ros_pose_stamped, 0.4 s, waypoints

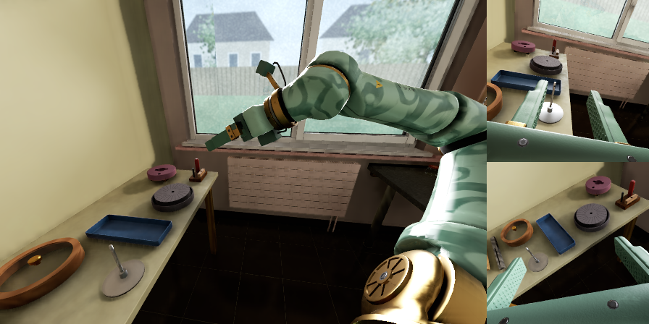R 440 -296 455, 85 18 -50, 22 -98 1, 110. L 494 187 289, 57 -82 -11, -82 -57 -1, 50. Base. Head -44 23. Camera 155 -64 554, 66 -64 -40, -69 -72 0
right_pose: {position: {x: 0.4400, y: -0.2958, z: 0.4545}, orientation: {x: -0.860, y: -0.095, z: -0.498, w: 0.052}}
right_gripper: {position: 0.1100}
left_pose: {position: {x: 0.4937, y: 0.1866, z: 0.2885}, orientation: {x: 0.657, y: -0.348, z: 0.595, w: 0.305}}
left_gripper: {position: 0.0497}
base: {forward: 0.0000, left: 0.0000, turn_left: 0.000}
head: {pan: -0.767, tilt: 0.410}

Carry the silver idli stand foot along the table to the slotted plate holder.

right_pose: {position: {x: 0.4400, y: -0.2956, z: 0.4546}, orientation: {x: -0.860, y: -0.096, z: -0.498, w: 0.052}}
left_pose: {position: {x: 0.5413, y: 0.0921, z: 0.1818}, orientation: {x: 0.724, y: -0.372, z: 0.512, w: 0.275}}
base: {forward: 0.0000, left: -0.0002, turn_left: 0.000}
